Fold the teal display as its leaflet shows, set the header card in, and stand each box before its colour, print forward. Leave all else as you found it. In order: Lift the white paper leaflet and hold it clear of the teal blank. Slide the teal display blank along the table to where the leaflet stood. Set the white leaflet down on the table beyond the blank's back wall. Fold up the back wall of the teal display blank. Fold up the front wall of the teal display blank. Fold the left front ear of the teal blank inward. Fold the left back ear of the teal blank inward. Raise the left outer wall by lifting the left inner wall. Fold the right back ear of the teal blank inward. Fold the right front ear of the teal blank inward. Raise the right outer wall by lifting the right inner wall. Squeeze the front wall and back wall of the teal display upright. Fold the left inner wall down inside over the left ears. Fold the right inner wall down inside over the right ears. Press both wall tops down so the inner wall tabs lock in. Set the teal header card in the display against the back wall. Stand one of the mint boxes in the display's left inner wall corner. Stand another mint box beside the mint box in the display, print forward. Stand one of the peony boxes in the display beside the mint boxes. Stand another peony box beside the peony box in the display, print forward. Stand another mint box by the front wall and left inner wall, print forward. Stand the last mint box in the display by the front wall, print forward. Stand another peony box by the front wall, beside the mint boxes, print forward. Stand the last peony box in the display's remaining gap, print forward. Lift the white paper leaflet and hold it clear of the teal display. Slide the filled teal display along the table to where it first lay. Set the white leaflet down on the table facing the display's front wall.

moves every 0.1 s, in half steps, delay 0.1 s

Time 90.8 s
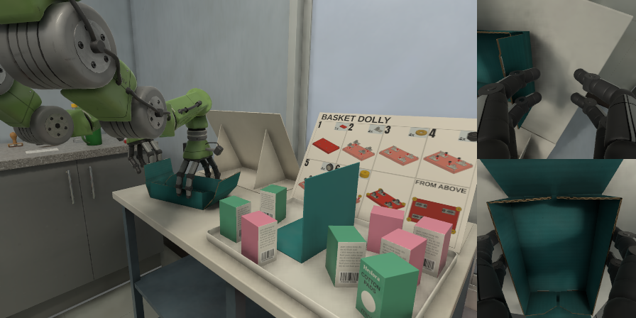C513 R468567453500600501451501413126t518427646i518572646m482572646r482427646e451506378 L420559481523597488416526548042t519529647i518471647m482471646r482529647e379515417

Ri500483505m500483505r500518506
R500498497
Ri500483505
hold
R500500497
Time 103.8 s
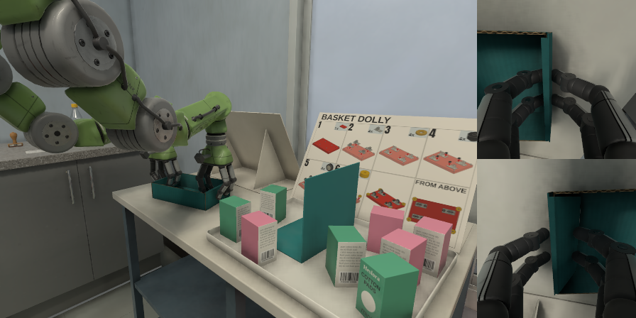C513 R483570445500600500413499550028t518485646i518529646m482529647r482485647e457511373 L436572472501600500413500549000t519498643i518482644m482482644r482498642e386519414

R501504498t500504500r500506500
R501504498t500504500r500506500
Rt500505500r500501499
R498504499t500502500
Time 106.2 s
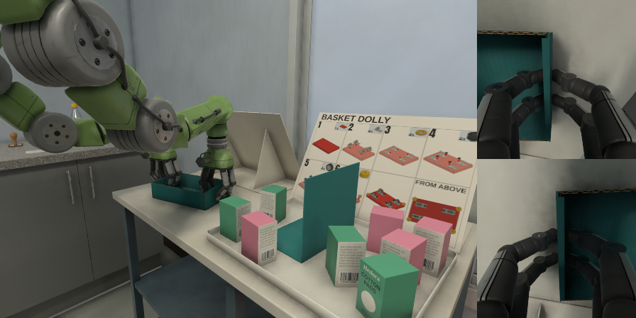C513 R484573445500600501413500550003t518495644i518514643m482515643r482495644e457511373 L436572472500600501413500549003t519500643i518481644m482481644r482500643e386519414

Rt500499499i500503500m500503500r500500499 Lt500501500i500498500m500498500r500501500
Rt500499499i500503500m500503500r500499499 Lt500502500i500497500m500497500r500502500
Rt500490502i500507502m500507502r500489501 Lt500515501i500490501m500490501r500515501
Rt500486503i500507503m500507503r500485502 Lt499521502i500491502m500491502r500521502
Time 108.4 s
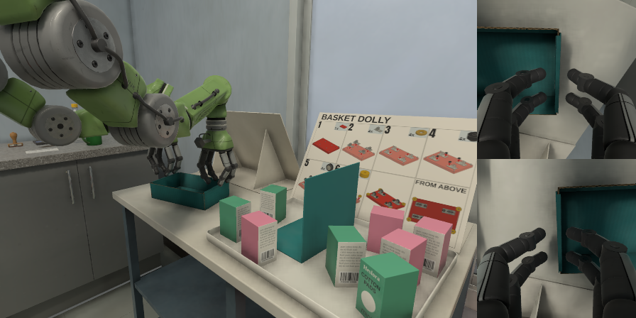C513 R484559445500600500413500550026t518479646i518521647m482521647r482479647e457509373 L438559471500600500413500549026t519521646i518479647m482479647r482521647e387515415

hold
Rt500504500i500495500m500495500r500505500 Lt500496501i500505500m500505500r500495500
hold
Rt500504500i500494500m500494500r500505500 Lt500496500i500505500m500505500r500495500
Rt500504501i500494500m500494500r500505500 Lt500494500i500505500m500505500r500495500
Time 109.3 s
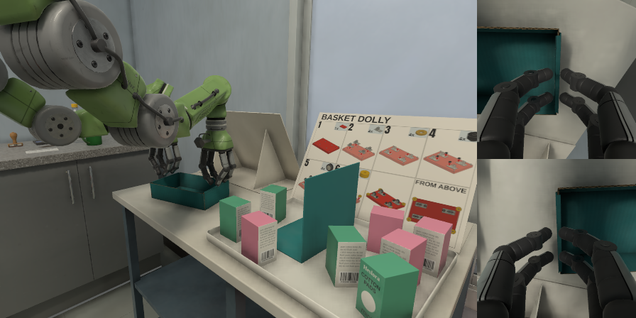C513 R484559445500600500413500550004t518489647i518509647m482509647r482489647e457509373 L438559471500600500413500549006t519510647i518489647m482489647r482511647e387515415

Rt500506500i500495500m500495500r500506500 Lt500495500i500506500m500505500r500495500
Rt500504498i500495498m500495498r500505498 Lt500495500i500506500m500505500r500495500
R498502496t500513494i500482491m500482491r500518491 L498504499t500493497i500510496m500510496r500490496
R497510498498498499500t500507497i500489495m500489495r500510495 L497510500t500483491i500524486m500524487r500476487
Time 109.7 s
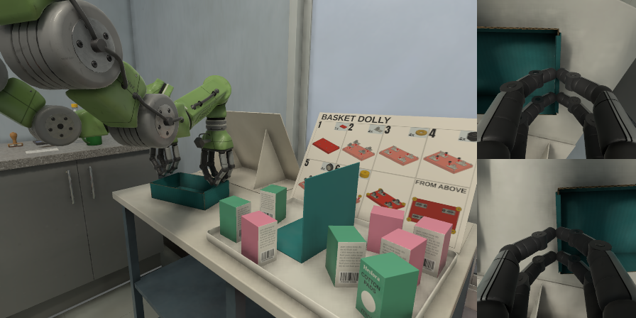C513 R484560445500600500413500550000t518494646i518505647m482505647r482494647e457509373 L438560471500600500413500549000t519506647i518493647m482494647r482506647e387515415

R496514499t500504499i500494498m500493498r500506498 L496514502t500488494i500517491m500517492r500483492
R497516500m500494498r500505498 L497516500t500496499i500506498m500506498r500494498
R500518497t500504498m500494497 L498516499t500497499i500505498m500504498r500496498
R499522494500500500500t500504498 L500518497t500497498i500505498
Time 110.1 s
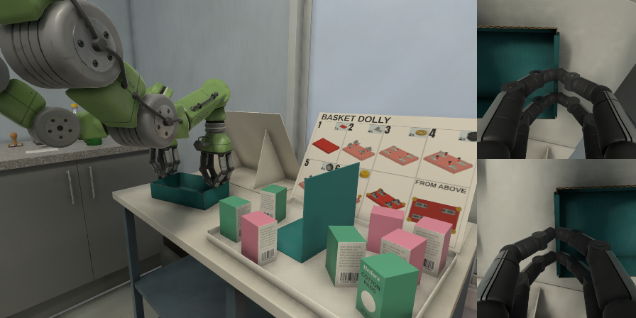C513 R483562445500600500413500549000t518493647i518505647m482504647r482492647e457509374 L437562471500600501413500549000t519506647i518494647m482495646r482507647e387516415

R501524496t500504498i500495498m500496498r500506497 L498522499
R502526494t500504498i500496498r500506497 L498522499t500491495i500512494m500511495r500486493
R502522494t500504498 L496518499t500490495i500513494m500512495r500484492
R502516494t500503498i500497499m500497499 L496512499t500489495i500515493m500514494r500483492
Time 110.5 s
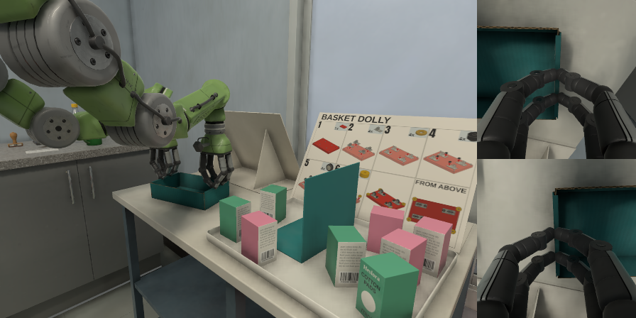C513 R483562445500600501413500549000t518493647i518504645m482504645r482492647e457509374 L438563471501600501413500549000t519505646i518495646m482496644r482507646e387516415

R502508494r500505498 L496504499t500488494i500516492m500515493r500482491
R502498494m500497499 L496496499t500486494i500518491m500517493r500480491
R501496496 L497492498t500485493i500520490m500518491r500479489
R498496496 Lt500486494i500519491m500518492r500480490
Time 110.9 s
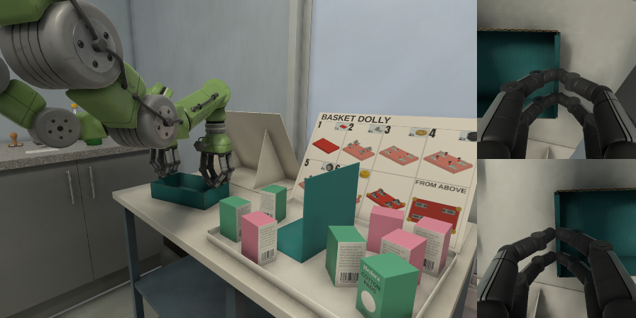C513 R483562445500600500413500549000t518493646i518505646m482505646r482492647e457510373 L437562471500600500413500549000t519505646i518495646m482495646r482506647e387516415

Lt500486493i500520490m500519491r500479489
Lt500485492i500522488m500520489r500478488
Lt500484491i500523487m500521488r500477487
Lt500483491i500524487m500522488r500475486
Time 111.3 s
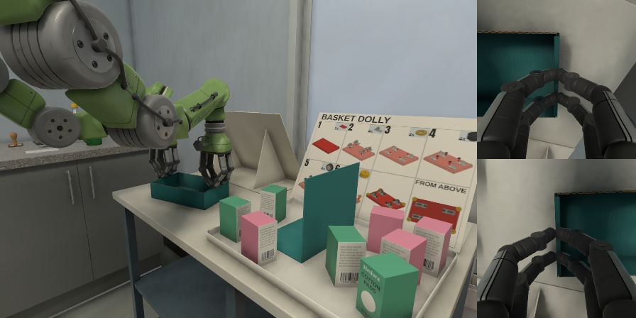C513 R483561445500600500413500549000t518493646i518505646m482505646r482492647e457510373 L437562471500600500413500549000t519505647i518494646m482496645r482506647e387516415

Rt500502499 Lt500483490i500525486m500523487r500474485
R501498498 Lt500482490i500526485m500524486r500473484
Lt500488494i500517491m500515492r500482490
Lt500496498i500507497m500505498r500492496
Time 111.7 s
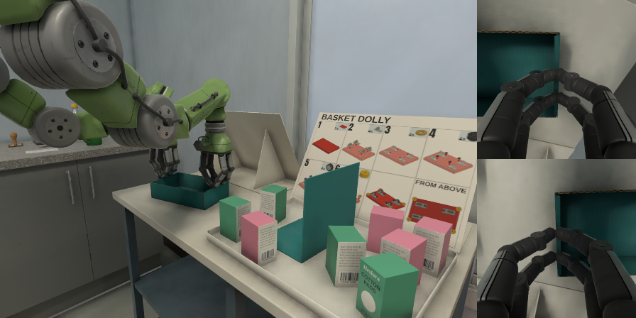C513 R483561445500600500413500549000t518492646i518505646m482505646r482492647e457510373 L437562471500600500413500549000t519505647i518494646m482496646r482507647e387516415

R500500497 Lt500498498i500504498m500502499r500496497
Lt500498498i500504498
Rr500504498 Li500504498m500502498
Lr500495498
Rm500497499e502496501 Li500503498e504516505
R500498497e502494501 Lm500503499e505524506
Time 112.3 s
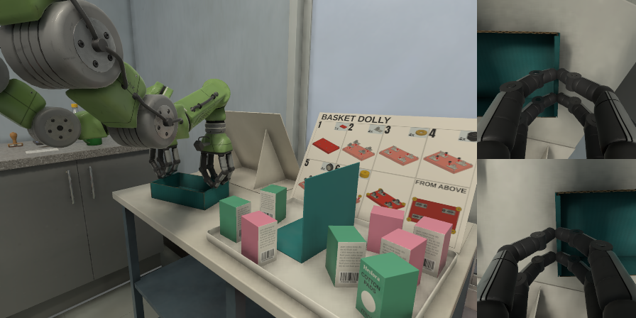C513 R483562445500600500413500549000t518492646i518505646m482505646r482492646e457509373 L437562471500600500413500549000t519506646i518494646m482494645r482507646e387517415

Rm500497498
Lt500497499
R500490497t500500499i500499499m500499499r500502499 L498490499t500504501i500497501m500497501r500502501
R500474497t500491500i500509501m500509501r500492500 L498474499t500526506i500471507m500471507r500529507
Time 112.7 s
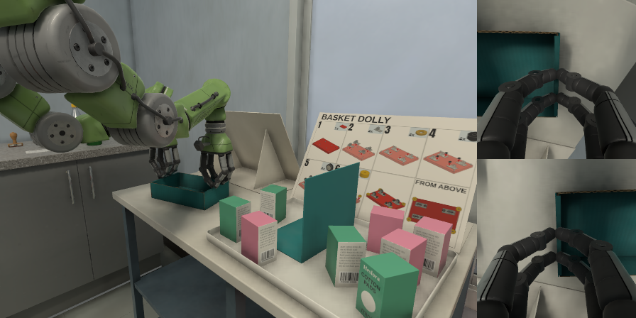C513 R483561445500600500413500549000t518492646i518505646m482505646r482492646e457509373 L437561471500600500413500549000t519507646i518493646m482493646r482507646e388519415

R502468494t500482500i500520501m500520501r500482500 L495470496501506498500t500558504i500443505m500444505r500555504
R510472487500502500500t500482501i500522501m500522501r500480501 L483482492501516496500t500559499i500439499m500439499r500562498
R525470474500504500500i500515500m500515500r500486500 L468490489503532492500t500539494i500458494m500458494
R540456457500508500500t500496500i500506500r500494500 L453490482507548488500t500517495i500481494r500520494
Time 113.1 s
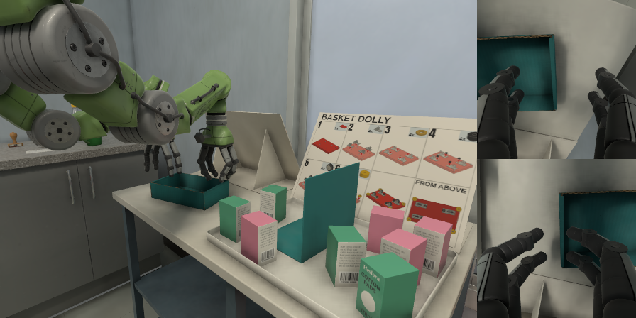C513 R486554442500600500413500550037t518473647i518526647m482526647r482474647e458508372 L434557470503600501420502560124t519570649i518430650m482431650r482569649e384518413

R552442444500510500500m500501500r500499500e523494480 L443488479509558484500i500495497
R561432436500512500500t500501500e525478476 L438486479511564486500t500502499r500501499e456518452
R567428435500512500500 L437486480514564485500t499499499m500500499e460518450
R568428433498512499500r500501500 L439488481515564486500
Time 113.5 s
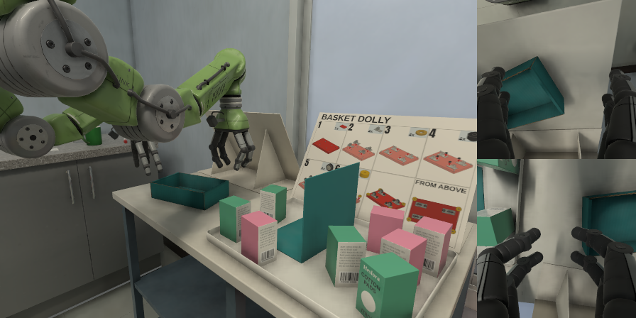C513 R499540430500600501418500557038t518473647i518527647m482527647r482473647e463503366 L421554466517598505457503590126t519575647i518426647m482425647r482574647e374521401

R570432430497512500500i500499500 L440490480518564489500t500499500i500500499
R574440425497514500500t500501500m500499500r500501500 L438490479521562488500
R577454421498514499500 L442488481521558488500
R581470416498512499500 L449490484520550490500
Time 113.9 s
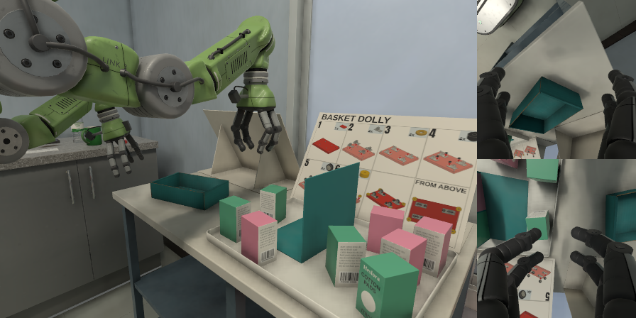C513 R515527414500600500424500565037t518474647i518527647m482527647r482473647e468493359 L408551462530595509502490600126t519574647i518426646m482426646r482574647e369520388

R583484417500512500500 L461492488515538494500
R583494417500514500500 L474494491511526496500
R583498417498514499500 L486498495507514498500
R583500417498512499500
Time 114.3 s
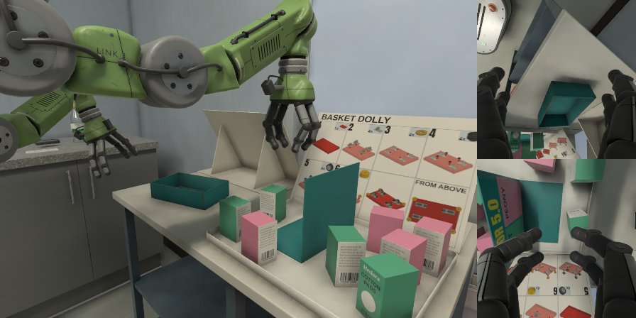C513 R534525396500600500431500573036t518474647i518526647m482526647r482474647e476491353 L402550460536593510522481596126t519574647i518426646m482426646r482574647e370519382

R573498427498510499500
R553498443498508499500
R535498461498506499500
R521498476
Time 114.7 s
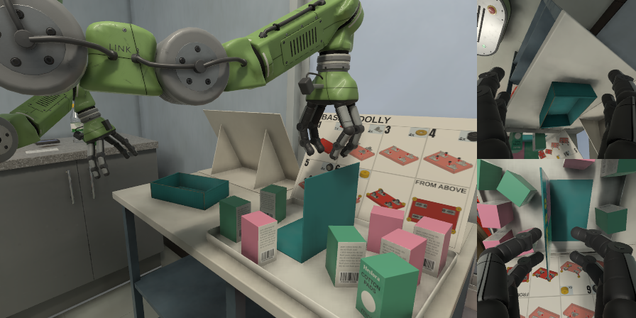C513 R547525383500600500436500577036t518474647i518526647m482526647r482474647e483489349 L402550460536593510522481596126t519574647i518426646m482426646r482574647e370519382

R510498487
hold
R498498499
hold
hold
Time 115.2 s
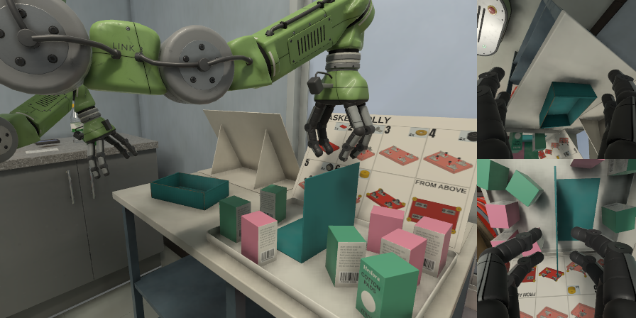C513 R548525381500600500436500577036t518474647i518526647m482526647r482474647e484489348 L402550460536593510522481596126t519574647i518426646m482426646r482574647e370519382

hold
hold
R496498502 L496500499
L494500501
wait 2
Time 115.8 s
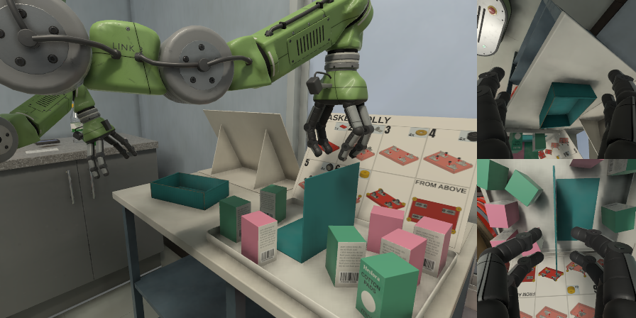C513 R548525381500600500436500577036t518474647i518526647m482526647r482474647e484489348 L402550461536593510522481596126t519574647i518426646m482426646r482574647e370519383

hold
R500510497501502498500t500505500i500494500m500495500r500505500 Le499510504
R500522497
R500530497t500505500i500494500m500495500r500505500e498518499 L498498499
R500536497t500505500i500494500m500495500r500505500e495512496
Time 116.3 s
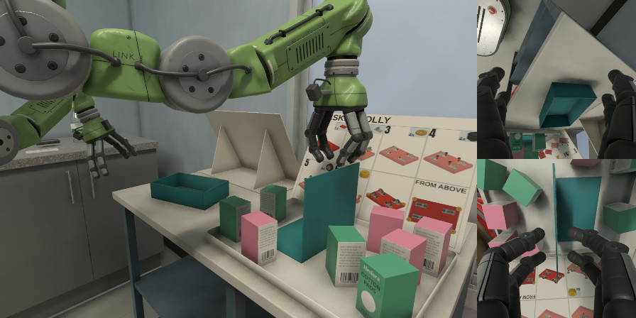C513 R548530381501600500437500577026t518479647i518521647m482522647r482478647e483493348 L402550461536593510522481596126t519574647i518426646m482426646r482574647e370520383

R498542499502502501500t500505500i500494500m500495500r500505500e495516496
R498540499t500505500i500494500m500495500r500505500
R498538499t500505500i500494500m500495500r500505500
R497538500t500505500i500494500m500495500r500505500
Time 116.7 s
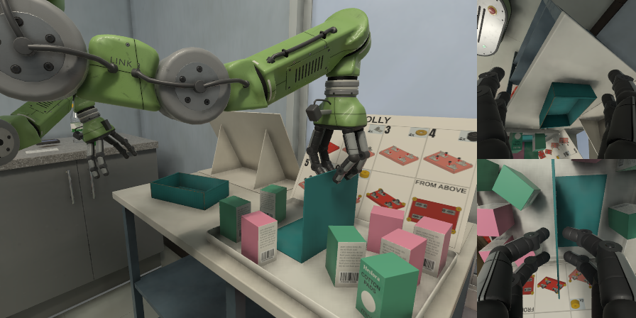C513 R548539381500600501437499578012t518486647i518514647m482516647r482484647e482497347 L402550460536593510522481596126t519574647i518426646m482426646r482574647e370520383

R497536500t500505500i500494500m500495500r500505500
R498530499t500505500i500494500m500495500r500505500
R498518499t500505500i500494500m500495500r500505500
R498508499t500505500m500495500r500505500
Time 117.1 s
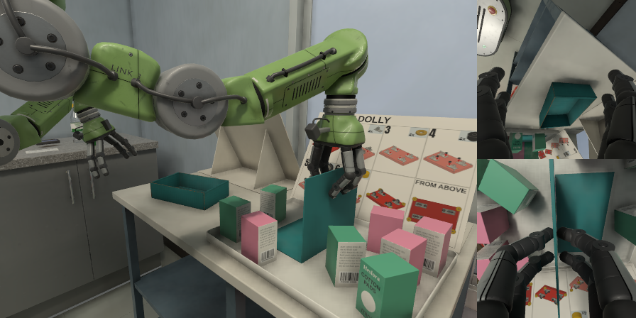C513 R548546381500600501437500578000t518492647i518508647m482510647r482490647e481501347 L402550461536593510522481596126t519574647i518426646m482426646r482574647e370520383

Rt500499500i500499499m500495500r500506500
Rt500502499i500495498m500497499r500503499
Rt500507497i500488495m500492496r500508496
Rt500512495i500483492m500486493r500514493
R498498499t500513494i500482491m500485492r500516492
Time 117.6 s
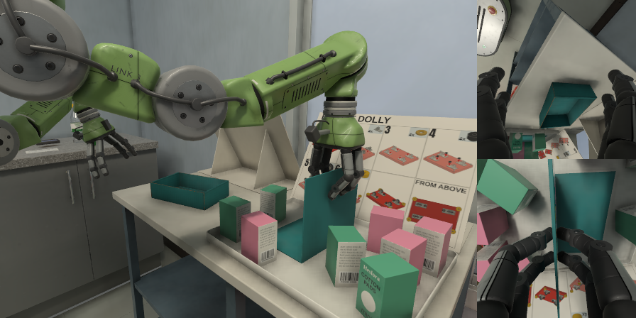C513 R548546381500600501437500578000t518493647i518506647m482507646r482493646e481501347 L402550461536593510522481596126t519574647i518426646m482426646r482574647e370520383

R498480499r500515492
R498458499i500482491
R498430499
R497410500500498500500e506434505 Le500502500
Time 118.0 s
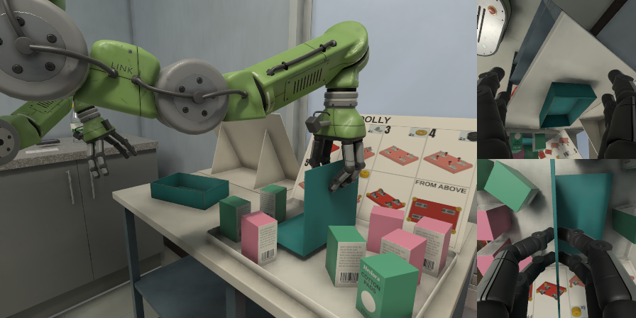C513 R548538381500600501437500578000t518493647i518506647m482507646r482494646e482497347 L402550461536593510522481596126t519574647i518426646m482426646r482574647e370520383

R495408504500496500500
R490420507500494500500
R477450520500482500500
R462474537503468500500
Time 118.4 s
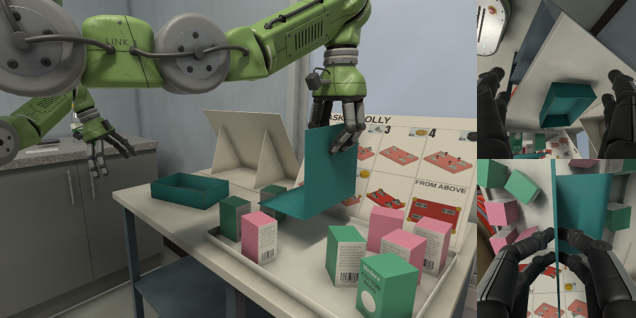C513 R546521384501600501432500573000t518493647i518506647m482507646r482494646e482484349 L402550461536593510522481596126t519574647i518426646m482426646r482574647e370520383

R445492556504454501500
R431496571506440499500
R424498578507432498500
R423498579505432496500
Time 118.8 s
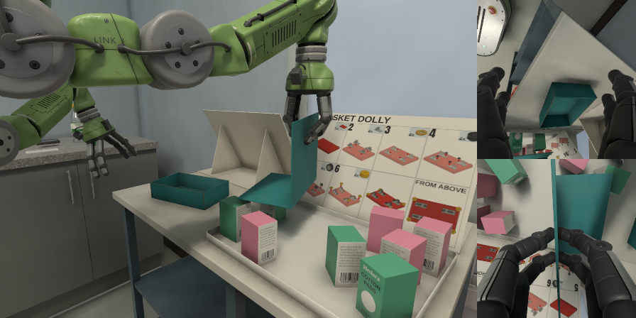C513 R532520399500600505407498538000t518493647i518506647m482507646r482494646e474484352 L402550461536593510522481596126t519574647i518426646m482426646r482574647e370520383

R421498581505432496500
R421500581508432496500
R423500579508432496500
R423500579506432495500
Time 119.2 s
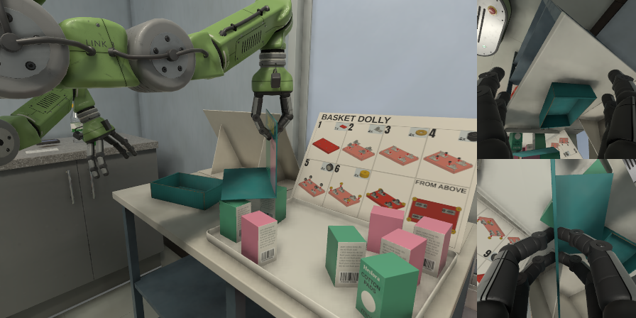C513 R515520417500600509401501486000t518493647i518506647m482507646r482494646e467485357 L402550461536593510522481596126t519574647i518426646m482426646r482574647e370520383

R424498578508434493500
R423498579509434492500
R421498581507432490500
R423498579507434490500
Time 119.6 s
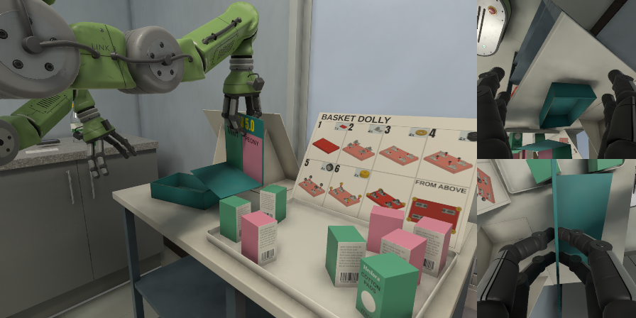C513 R498521435501599514422509439000t518493647i518506647m482507646r482494646e462485364 L402550461536593510522481596126t519574647i518426646m482426646r482574647e370520383

R424496578506442492500
R423498579506452492500
R423498579505468496500
R425496579504484498500
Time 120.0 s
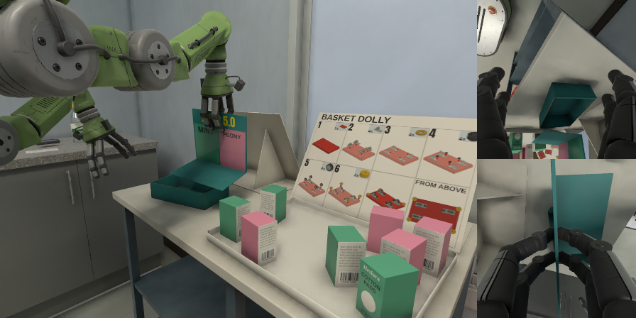C513 R481520453500599517450515415000t518493647i518506647m482507646r482494646e456484374 L402550461536593510522481596126t519574647i518426646m482426646r482574647e370520383

R432496574
R440496563
R457498543502500501500
R476498525
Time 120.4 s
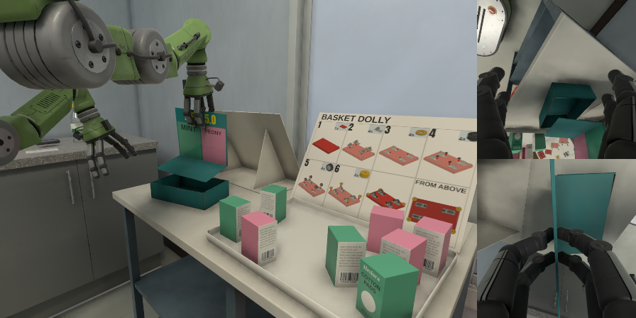C513 R468520468500599517453515413000t518493647i518506647m482507646r482494646e452480384 L401550461536593510522481596126t519574647i518426646m482426646r482574647e370520383

R491498508r500514494
hold
hold
hold
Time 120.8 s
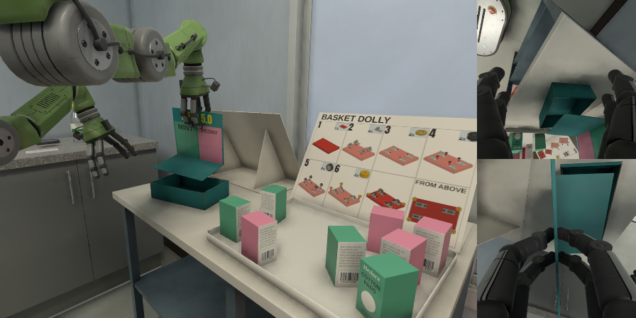C513 R466520469500598518452516414000t518493647i518506647m482507646r482493646e452480385 L402550461536593510522481596126t519574647i518426646m482426646r482574647e370520383

hold
R500498497
R501498496
R502498494
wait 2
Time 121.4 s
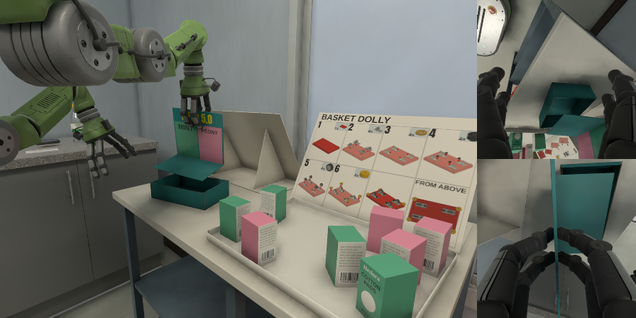C513 R467520469500598518452516414000t518493647i518506647m482507646r482493646e452480385 L401550461536593510522481596126t519574647i518426646m482426646r482574647e370520383

hold
R500516493498502499500
R503534490497502500500
R503536490
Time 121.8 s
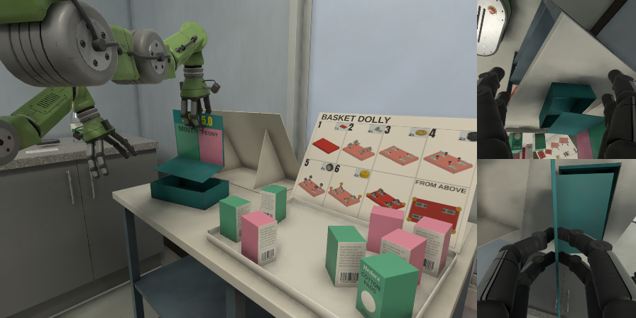C513 R467524468500599516451514414000t518493647i518506647m482507646r482493646e452482385 L401550461536593510522481596126t519574647i518426646m482426646r482574647e370520383

R504528488
R502518484
R503510482498500499500
R503514492496500499500
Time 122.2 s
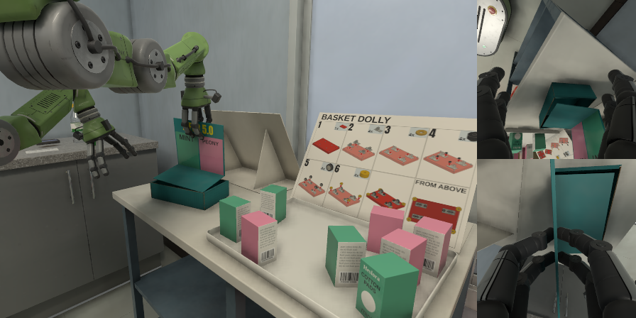C513 R468529466500599516451514414000t518493647i518506647m482507646r482493646e452485382 L401550461536593510522481596126t519574647i518426646m482426646r482574647e370520383

R500524503494500501500
R500530510493500500500t500513494m500487494r500514493
R500534510492502501500
R500530510492502501500
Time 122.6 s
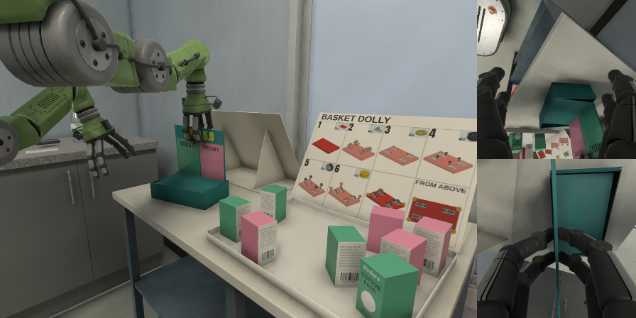C513 R468536467500599510451509413000t518493647i518506647m482507646r482493646e452485386 L401550461536593510522481596126t519574647i518426646m482426646r482574647e370520383

R500528510491500498500
R499526512491500498500
R499526512490500500500
R500526513490500500500
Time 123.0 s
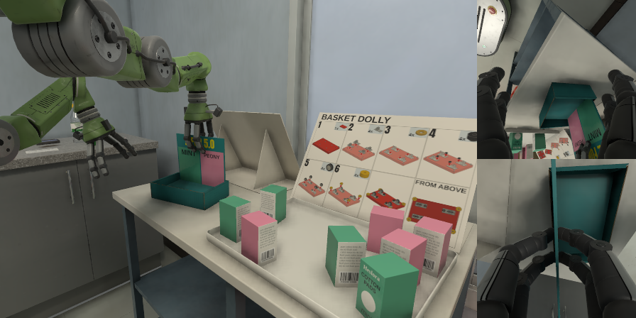C513 R468542470500600502451502413000t518493647i518506647m482507646r482493646e453481393 L401550461536593510522481596126t519574647i518426646m482426646r482574647e370520383

R502524511493500500500
R500516507496500499500
R500510503497500500500
hold
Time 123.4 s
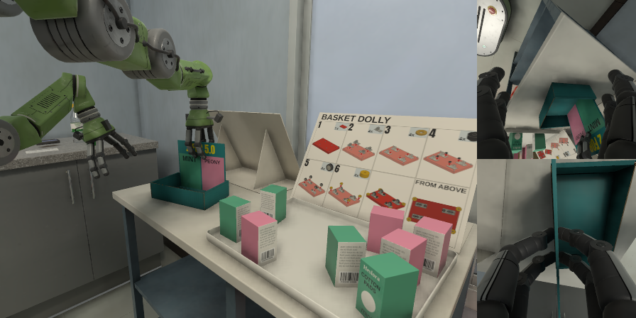C513 R468547473500600497451497413000t518493647i518506647m482507646r482494646e453477399 L401550461536593510522481596126t519574647i518426646m482426646r482574647e370520383

hold
hold
hold
R501502498t500509495i500486493m500490495r500510495
Rt500503498i500495498m500496498r500504498
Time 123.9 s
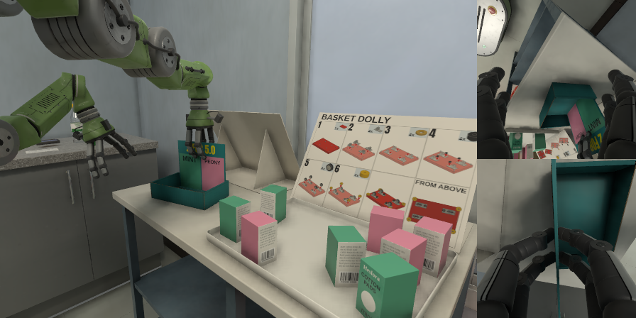C513 R468547473500600497451497413000t518493647i518506647m482507646r482494646e454476399 L401550461536593510522481596126t519574647i518426646m482426646r482574647e370520383

R499502494t500499500i500501500m500501500r500499500
Rt500499500i500501500m500501500r500499500
R499500494t500498500i500502500m500502500r500498500
R499496494t500498500i500502500m500502500r500498500
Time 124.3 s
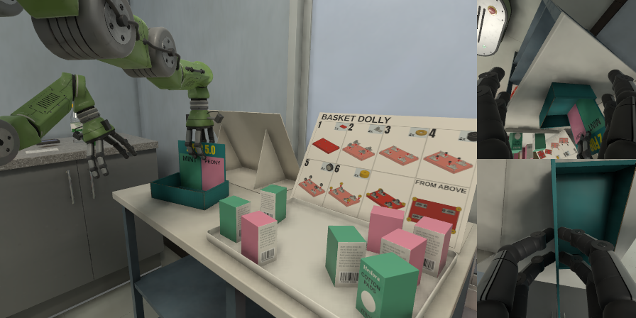C513 R468547473500600497451497413001t518492647i518508647m482509646r482492646e453477399 L401550461536593510522481596126t519574647i518426646m482426646r482574647e370520383

R499478494t500494500i500507500m500506500r500494500
R496456492t500490500i500511499m500511500r500489500
R491440486t500486500i500515499m500515500r500485500
R488436479t500484500i500517500m500518501r500482501
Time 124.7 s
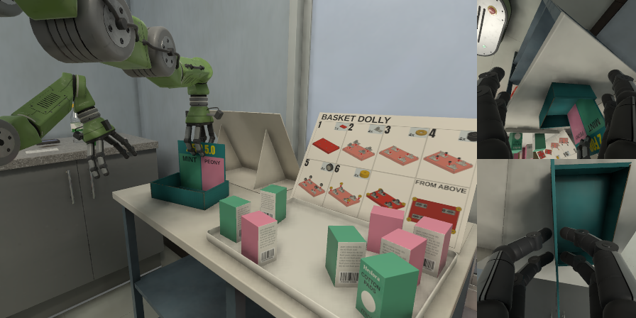C513 R467541472500600497451498413017t518483647i518516647m482517646r482484646e453476396 L402550461536593510522481596126t519574647i518426646m482426646r482574647e370520383

R490446477t500483500i500518500m500519500r500482500
R493462480500502500500t500483500i500518500m500519500r500481500
R502480477498510499500t500488500i500513500m500512500r500487500
R514492468498520499500
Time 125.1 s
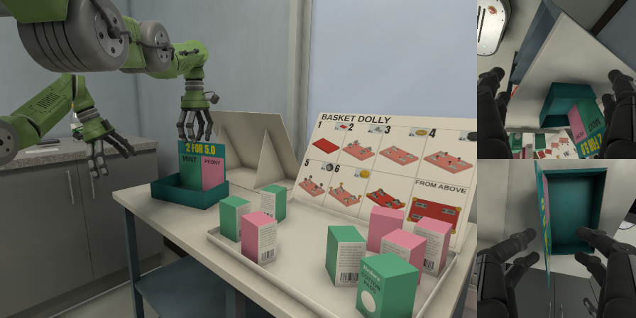C513 R465530467500600498449498414060t518462647i518537647m482539647r482462647e452475393 L401550461536593510522481596126t519574647i518426646m482426646r482574647e370520383

R530496447500536500500
R541496426500550500500
R547498408500564500500
R554500395501574498500
